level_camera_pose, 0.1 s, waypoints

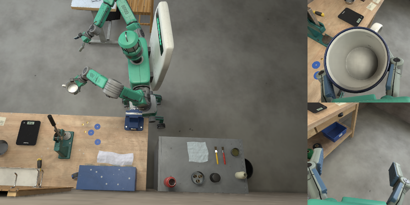R -600 1572 1122, -79 50 -34, -40 0 92, 116. L -551 1481 670, -72 65 -26, -55 -30 78, 82. Base. Camera 1865, 4 93 36, 100 -4 0
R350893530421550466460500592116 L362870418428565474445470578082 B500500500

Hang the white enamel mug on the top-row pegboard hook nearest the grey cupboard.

R350893531420550466461500592116 L362870417428565474445470578070 B542496477
